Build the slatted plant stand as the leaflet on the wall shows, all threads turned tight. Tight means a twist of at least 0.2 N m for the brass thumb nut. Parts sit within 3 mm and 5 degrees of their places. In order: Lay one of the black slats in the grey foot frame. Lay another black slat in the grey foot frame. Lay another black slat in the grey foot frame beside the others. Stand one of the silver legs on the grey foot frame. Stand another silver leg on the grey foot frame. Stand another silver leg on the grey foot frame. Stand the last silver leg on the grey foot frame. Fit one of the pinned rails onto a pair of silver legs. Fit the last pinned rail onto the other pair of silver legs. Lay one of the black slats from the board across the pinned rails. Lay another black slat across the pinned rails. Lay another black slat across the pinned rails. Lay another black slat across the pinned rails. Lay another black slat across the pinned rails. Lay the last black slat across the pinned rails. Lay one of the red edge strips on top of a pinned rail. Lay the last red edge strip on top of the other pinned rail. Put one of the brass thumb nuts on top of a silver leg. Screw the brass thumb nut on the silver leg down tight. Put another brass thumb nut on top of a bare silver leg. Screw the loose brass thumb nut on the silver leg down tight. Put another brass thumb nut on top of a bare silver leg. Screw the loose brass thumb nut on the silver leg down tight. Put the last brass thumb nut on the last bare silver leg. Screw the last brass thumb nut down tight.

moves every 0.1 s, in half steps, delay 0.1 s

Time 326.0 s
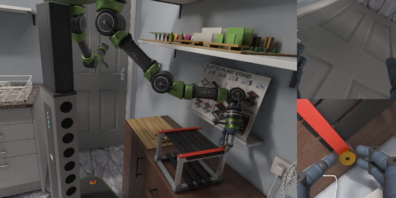C518 R597610441500600509511491599032t500475645i512524647m488524647e515548475 L381585737502588548426533442126t500575645i512426647m488426647e383554638

R500496500499394498500t500504500i500496500m500496500
R500496500499392498500i500495500m500495500
R500498500499398498500t500504500i500495500m500495500
R499498498499428498500i500498500m500499500
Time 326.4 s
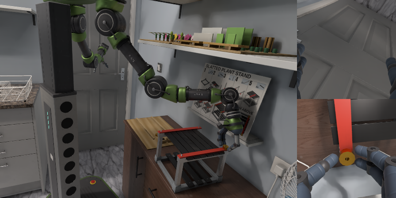C518 R598610441495600507450491586024t500479645i512520647m488520647e508555476 L381585737502588548426533442126t500575645i512426647m488426647e383554638

R499500498499466498500t500506498i500495498m500495498
R498498496502522499500t500503500i500498500m500498500
R495500498502566499500t500505499i500495499m500495499
R495498498500596500500t500511496i500491497m500491497
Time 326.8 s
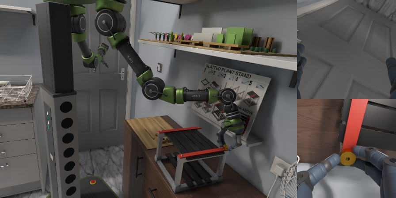C518 R598610441495600507445491583020t500481645i512518646m488518646e507556476 L381585737502588548426533442126t500575645i512426647m488426647e383554638

R496498500498606501500t500515493i500488495m500487495
R497498499498608501500t500512495i500491497m500490497
R497496499498602501500t500509497i500493498m500492498
R497496497500572500500t500503500i500498500m500497500
